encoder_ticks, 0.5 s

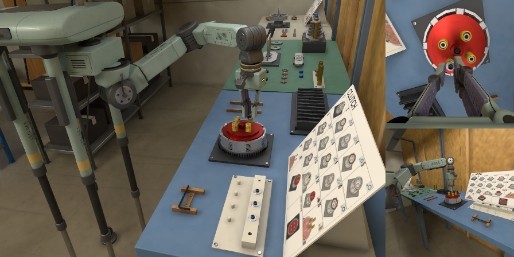R joints -56 112 80 100 67 95 62, 711 17 136, 0 0 -100, -95 32 0, 15. Torso joints 618. Base. Camera 834 -919 605, -29 82 -49, 95 29 -8
1415,3317,2962,3181,2814,3134,2752,15,618,0,0,2048

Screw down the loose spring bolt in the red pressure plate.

1409,3323,2967,3181,2806,3126,1986,15,618,0,0,2048
